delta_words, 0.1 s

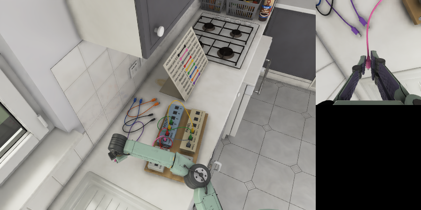R -265 1109 531, -18 96 20, 55 27 -79, 11. Base. Camera 1197, -5 79 61, 100 6 0

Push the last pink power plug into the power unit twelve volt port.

R right 26 up 55 near 10 tipaway 18 ccw 17 tipleft 1 close 11 B500500500
